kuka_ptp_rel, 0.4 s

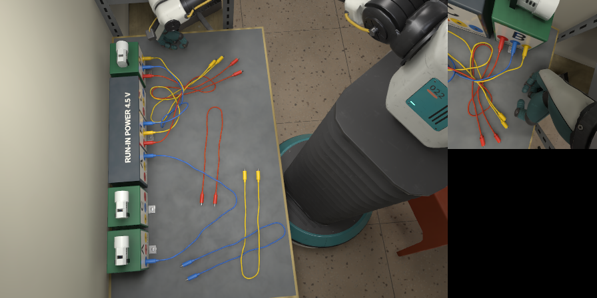R joints -13 69 70 73 -71 38, 241 -646 82, -34 49 -80, 42 -69 -60, 8, tips 18 30 106, 18 64 108, 6 44 74, -10 40 66, -22 39 59. Torso joints 418. Base. Camera 548 -57 1094, -18 -22 -96, -77 64 0

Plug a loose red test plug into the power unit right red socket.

PTP_REL {A1 0.47, A2 -0.32, A3 0.59, A4 1.68, A5 -3.68, A6 -15.99}
GRIP(8.1)
